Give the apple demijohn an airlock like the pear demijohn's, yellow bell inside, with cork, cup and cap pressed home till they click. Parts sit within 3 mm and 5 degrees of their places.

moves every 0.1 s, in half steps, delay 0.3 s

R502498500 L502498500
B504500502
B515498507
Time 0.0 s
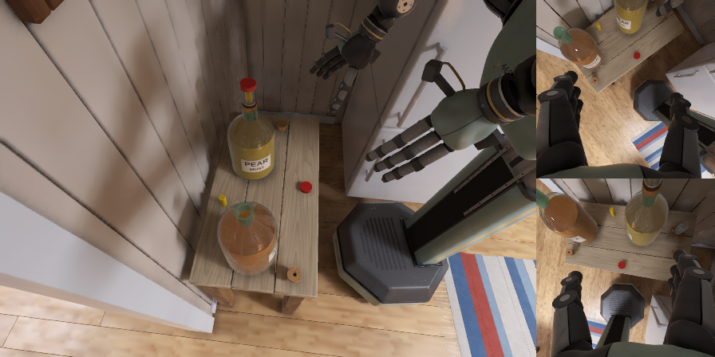C558 R541617394453587487488508599126t500425645i523574647m500574647r477574647e581547474 L565594329467590529572504569126t500576645i523426647m500426647r477426647e597544238

R500500500 L500500500 B528497514
B537497519
B538497519
B532497515
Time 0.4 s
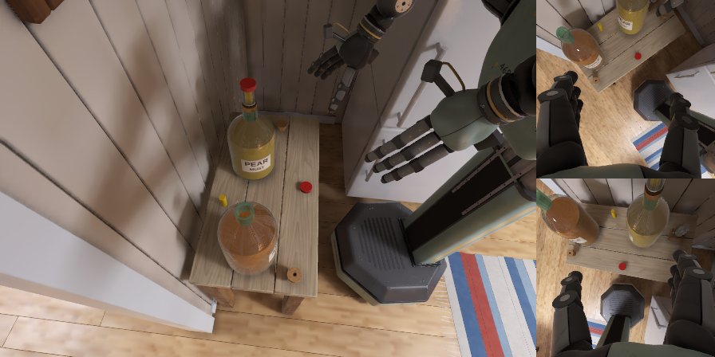C558 R540616393453587487487508599126t500425645i523574647m500574647r477574647e577547473 L564594328466590529572504570126t500576645i523426647m500426647r477426647e596544237

B520498510
hold
L521492503
hold
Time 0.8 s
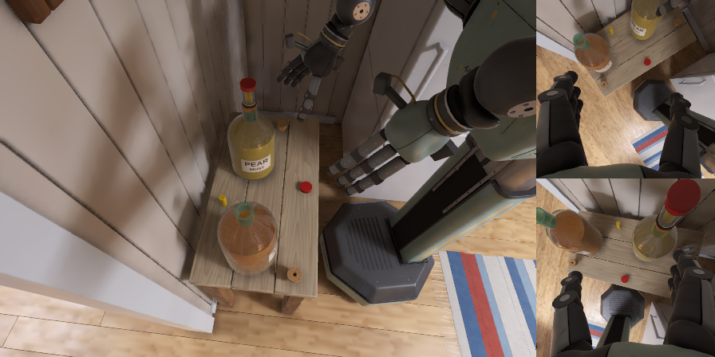C558 R518618387455588484482508598126t500425645i523574647m500574647r477574647e556547469 L546595323466590527568503574126t500576645i523426647m500426647r477426647e587544235

hold
hold
hold
hold
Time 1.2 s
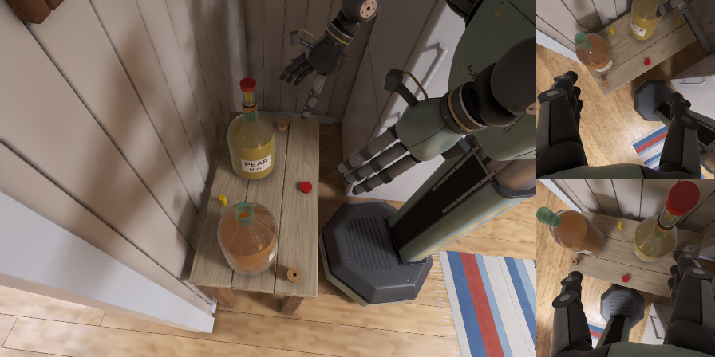C558 R522616386453587484481508598126t500425645i523574647m500574647r477574647e554546469 L550594323465590527567505574126t500576645i523426647m500426647r477426647e587544234

hold
hold
hold
Li500499500r500499500
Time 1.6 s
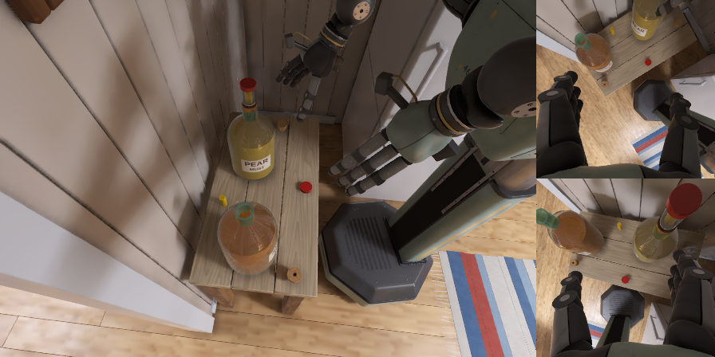C558 R519617386454587484482508598126t500425645i523574647m500574647r477574647e554547469 L547594323466590527567504574126t500576645i523426647m500426647r477426647e587544234

Li500493497r500493497
Li500486493r500486493
Li500482490r500482490
Li500479486r500479486
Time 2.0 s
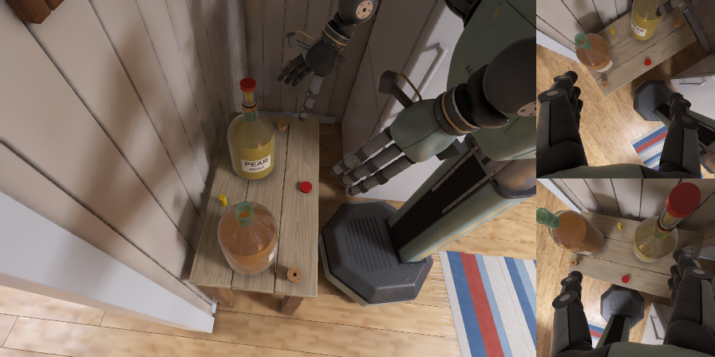C558 R520617386454587484482508598126t500425645i523574647m500574647r477574647e554546469 L548594323465590527567504574126t500576645i523425646m500426647r477425646e587544234

Li500484489r500484489
hold
Li500495496r500495496
Li500498498r500498498
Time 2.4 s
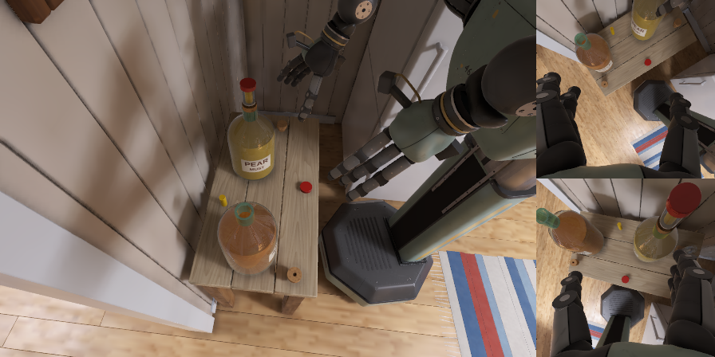C558 R520617386454587484482508598126t500425645i523574647m500574647r477574647e554547469 L548594323465590527567504574126t500576645i523406635m500426647r477406635e587544234

Ri500501499r500501499
Ri500508497r500508497
Ri500517492r500517492
Ri500524486r500524486
Ri500519487r500519487
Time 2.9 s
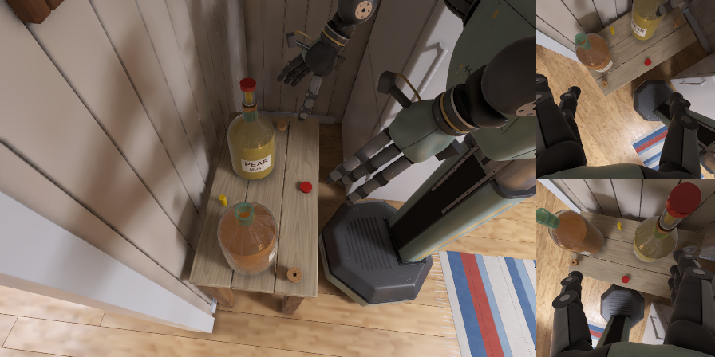C558 R520617386454587484482508598126t500425645i523574646m500574647r477574646e554547469 L548594323465590527567504574126t500576645i523398629m500426647r477398629e587544234

Ri500515489r500515489
hold
hold
hold
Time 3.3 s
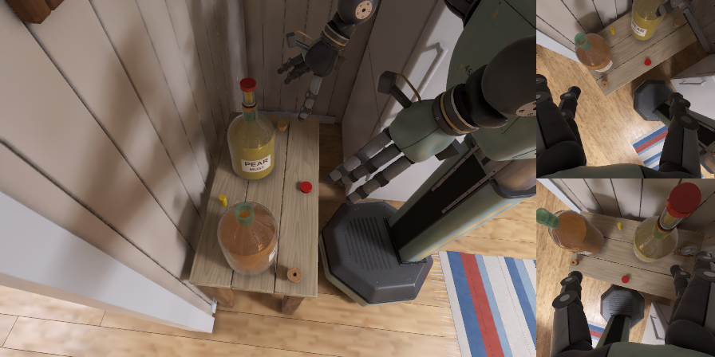C558 R520617386454587484482508598126t500424645i523596634m500574647r477596634e554547469 L548594323465590527567504574126t500576645i523397629m500426647r477397629e587544234

L480510491t500497500m500503500e507500495
L454524482500498500500t500494500m500506500e513500492
L436538472501492504500t500491500m500509500e517498491
L431550467501484506500t500489500m500510500e515498491
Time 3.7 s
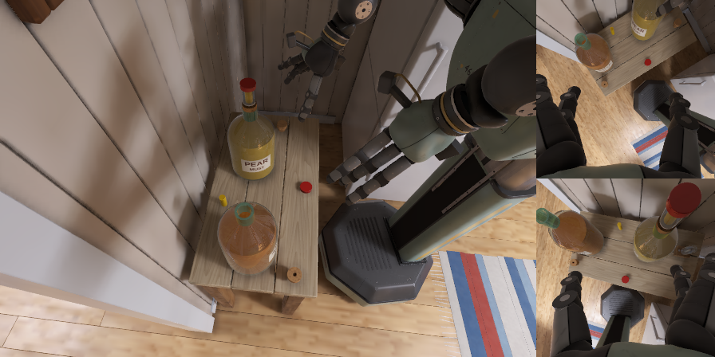C558 R520617386454587484482508598126t500424645i523603629m500574647r477603629e554547469 L547594323465590527567504574126t500576645i523397629m500426647r477397629e587544234

L432558461502478510500t500490500m500511500e510508490
L438566456502474512500t500492500m500511500e502528489
L447576452502470512500t500494500m500511500e498544486
L453582449502466512500t500494500m500511500e496548487
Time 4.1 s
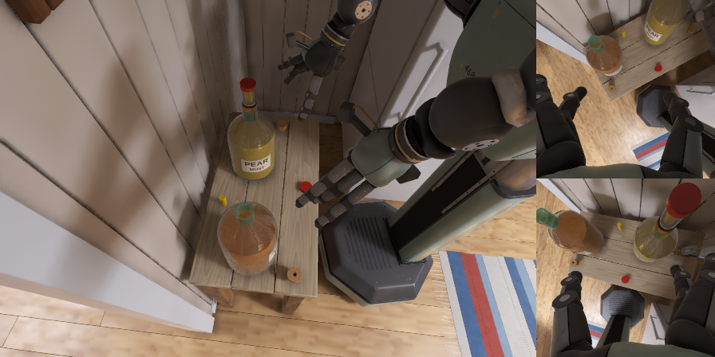C558 R520617386454587484482508598126t500424645i523603629m500574647r477603629e554547469 L533604317461589524561505579111t500565645i523397629m500437647r477397629e590544233

L463586450502466514500t500494499m500511500e498550488
L473592452503464516500t500493499m500511500e498560488
L486594456503464516500t500492499m500504500e496564490
L495596460502464514500t500492500m500505500
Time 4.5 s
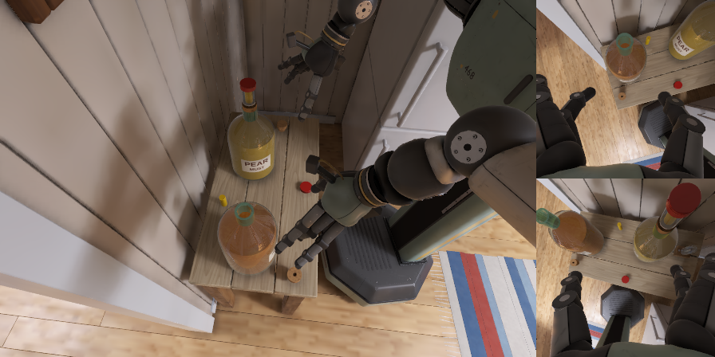C558 R520617386454587484482508598126t500424645i523603629m500574647r477603629e554547469 L521620306450585516541508591091t500558646i523397629m500450647r477397629e590551230

L502598467502464514500t500491500
L508600474502464514500t500498500m500501500
L513598483502464514500t500493500i500502502m500516498r500502502
L521602490502464514500t500502500i500500501m500501500r500500501e462560525
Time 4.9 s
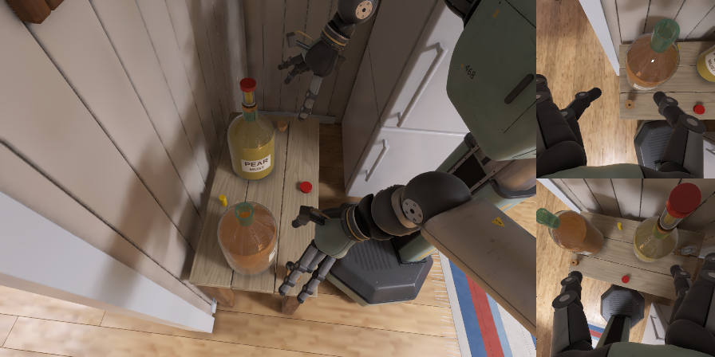C558 R520617386454587484482508598126t500424645i523603629m500574647r477603629e554546469 L517641296439579503515509598075t500550645i523397629m500457647r477397629e589563228

L528602499502466514500t500498500
L532602507500466514500t500497500
L535598516500468514500
L537592526502472512500i500499499r500499499
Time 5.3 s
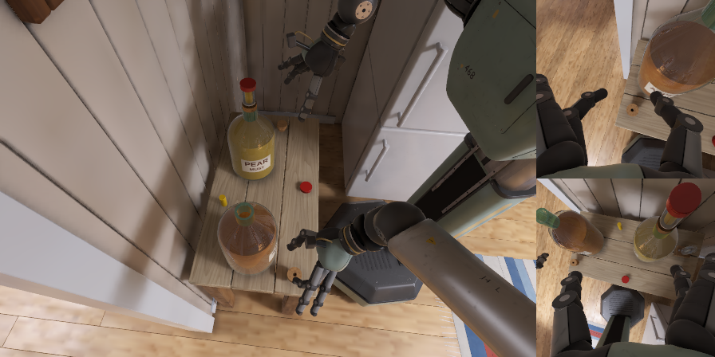C558 R520617386454587484482508598126t500424645i523603629m500574647r477603629e554546469 L520663293433573487488506599064t500546645i523398629m500465646r477398629e584576231

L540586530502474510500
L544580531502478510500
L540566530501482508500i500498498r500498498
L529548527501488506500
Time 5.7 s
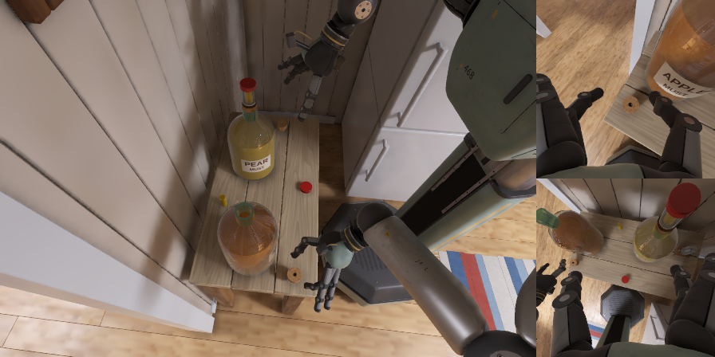C558 R520617386454587484482508598126t500424645i523603629m500574647r477603629e554546469 L527684296432567472465503594066t500544645i523399631m500460647r477399631e578599242

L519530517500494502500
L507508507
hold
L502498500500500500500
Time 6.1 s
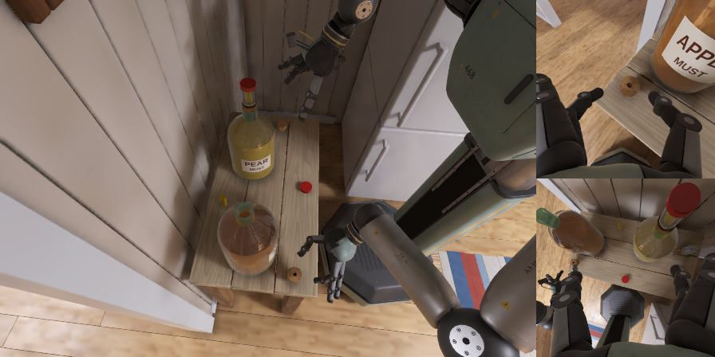C558 R520617386454587484482508598126t500424645i523603629m500574647r477603629e554546469 L534698302432564465454500589066t500543645i523399631m500460647r477399631e582619251

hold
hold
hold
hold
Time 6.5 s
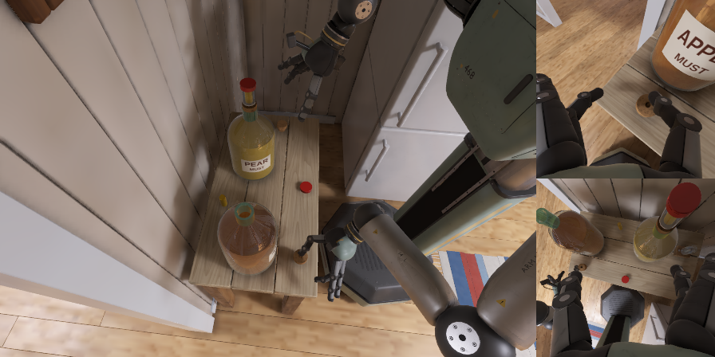C558 R520617386454587484482508598126t500424645i523603629m500574647r477603629e554547469 L534698302432564464453500588066t500543645i523399631m500460647r477399631e582620252

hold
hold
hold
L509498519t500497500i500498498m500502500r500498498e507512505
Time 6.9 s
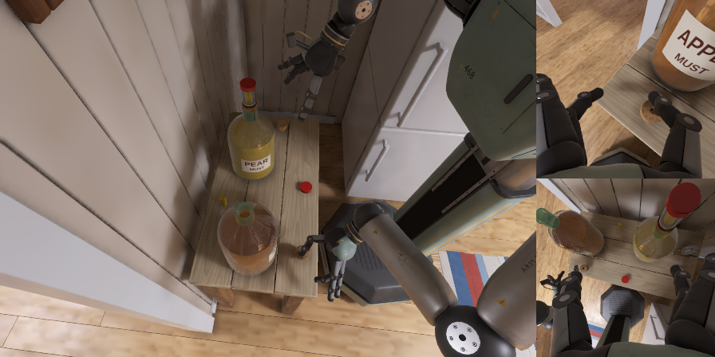C558 R520617386454587484482508598126t500424645i523603629m500574647r477603629e554547469 L534698302432564464453500588066t500543645i523399631m500460647r477399631e582620252

L514498536i500499499m500505500r500499499
L521498549t500489499i500501501m500516498r500501501
L520498557t500498500i500498498m500502500r500498498
L517506562t500498500m500502500
L510518559m500495501
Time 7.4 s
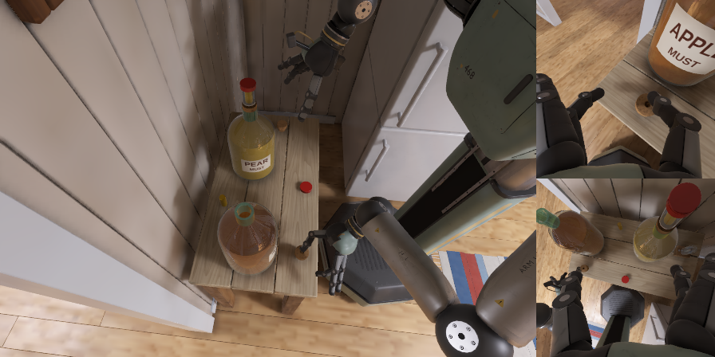C558 R520617386454587484482508598126t500424645i523603629m500574647r477603629e554546469 L536698307432564464453500588062t500541645i523400631m500462647r477400631e584623253

L493530532i500497497m500497500r500497497
L476538500
L471536485
L475530484t500498500m500502500
